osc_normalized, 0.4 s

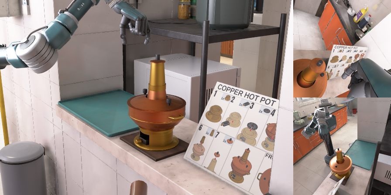R 533 -484 413, 1 -1 -100, 77 -64 1, 39, tips 15 9 124, 15 84 125, 7 44 74, -10 39 65, -21 39 58. Base. Camera -86 -1619 629, 48 82 -31, 86 -50 0

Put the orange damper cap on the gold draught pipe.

[-0.058, -0.002, 0.005, 0.000, 0.000, 0.000, 0.17, 0.000, 0.000, 0.000, 0.000, 0.005, 0.006, 0.000, 0.000, 0.000, 0.000, 0.006, 0.004, -0.002, 0.001, 0.008, 0.000, 0.000, 0.000]
